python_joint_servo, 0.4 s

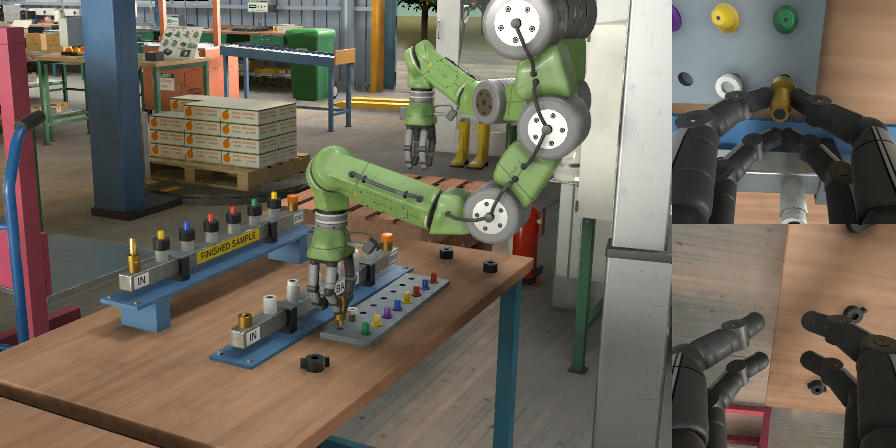R joints 40 -4 75 38 125 141 -5, 433 -495 204, 0 0 -100, 0 100 0, 28, tips 18 -22 147, 18 21 147, -18 21 147, -18 -21 147. L joints -4 -19 37 87 132 132 39, 416 172 57, 0 0 -100, 13 99 0, 9, tips 18 10 146, 18 -15 146, -18 -7 146, -18 4 146. Torso joints 790. Base. Camera -148 1669 633, 34 -91 -26, -94 -35 0
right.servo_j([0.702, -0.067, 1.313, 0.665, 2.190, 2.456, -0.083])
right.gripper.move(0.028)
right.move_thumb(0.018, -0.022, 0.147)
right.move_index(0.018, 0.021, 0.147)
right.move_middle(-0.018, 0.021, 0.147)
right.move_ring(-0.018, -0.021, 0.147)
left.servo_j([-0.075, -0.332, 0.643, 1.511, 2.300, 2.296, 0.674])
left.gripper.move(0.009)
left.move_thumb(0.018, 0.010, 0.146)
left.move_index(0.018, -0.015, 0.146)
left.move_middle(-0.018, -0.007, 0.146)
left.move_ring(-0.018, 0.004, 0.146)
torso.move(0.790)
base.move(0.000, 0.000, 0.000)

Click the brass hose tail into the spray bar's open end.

right.servo_j([0.702, -0.065, 1.311, 0.664, 2.190, 2.456, -0.082])
left.servo_j([-0.036, -0.226, 0.840, 1.343, 2.107, 2.559, 0.438])
left.gripper.move(0.000)
left.move_thumb(0.018, 0.001, 0.141)
left.move_index(0.018, 0.001, 0.140)
left.move_middle(-0.018, 0.008, 0.138)
left.move_ring(-0.018, -0.012, 0.138)
